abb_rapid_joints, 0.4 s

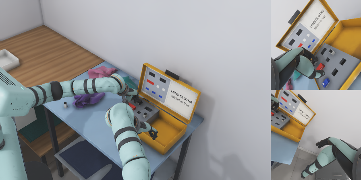R joints 108 52 -78 109 -139 98 -127, 515 -58 1083, 0 0 -100, 100 0 0, 81, tips 13 -10 103, 18 89 104, 3 90 105. L joints 56 44 -30 84 61 -97 76, 644 276 929, 2 2 -100, -97 -25 -2, 21, tips 13 -15 104, 13 -63 105, 5 -36 62. Torso joints 237. Base. Camera 159 -637 1910, 36 66 -65, 90 -44 6
T_ROB_R: MoveAbsJ [107.9,51.7,-77.8,108.8,-139.0,98.1,-126.8], vmax, fine, tool0;
T_ROB_R: g_MoveTo 80.6;
T_ROB_R: Set_thumb [12.6,-10.3,103.3];
T_ROB_R: Set_index [17.8,89.0,104.3];
T_ROB_R: Set_middle [3.4,89.6,105.3];
T_ROB_L: MoveAbsJ [55.9,43.9,-29.7,83.9,61.2,-97.4,75.6], vmax, fine, tool0;
T_ROB_L: g_MoveTo 21.5;
T_ROB_L: Set_thumb [12.6,-15.4,104.4];
T_ROB_L: Set_index [13.0,-62.7,105.5];
T_ROB_L: Set_middle [5.5,-36.3,61.9];
Set_torso [236.7];
Set_base [0.0,0.0,0.0];

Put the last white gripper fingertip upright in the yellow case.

T_ROB_R: MoveAbsJ [108.0,51.6,-77.8,108.7,-139.0,98.1,-126.8], vmax, fine, tool0;
T_ROB_L: MoveAbsJ [41.0,58.4,-21.3,99.7,72.3,-90.0,61.4], vmax, fine, tool0;
T_ROB_L: Set_thumb [12.7,-15.2,104.5];
T_ROB_L: Set_middle [5.5,-36.3,62.0];
